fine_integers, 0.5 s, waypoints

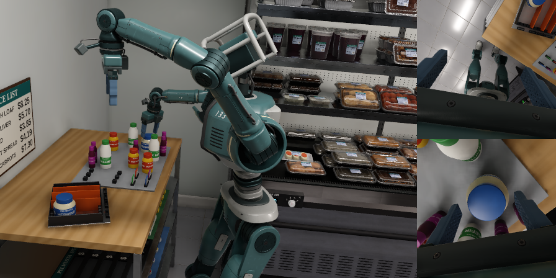R 236 -671 109, 12 -15 -98, -79 -61 0, 79. L 481 124 520, 0 0 -100, 0 -100 0, 110. Base. Camera 573 1338 850, -29 -89 -35, -96 28 7
23644,-67138,10939,27371,-13406,2676,7890,48088,12380,52028,31411,4,6,11000,0,0,0

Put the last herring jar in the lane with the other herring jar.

23697,-67104,9563,27301,-13441,2673,5197,48091,12388,52022,31412,3,4,11000,-8,4,1
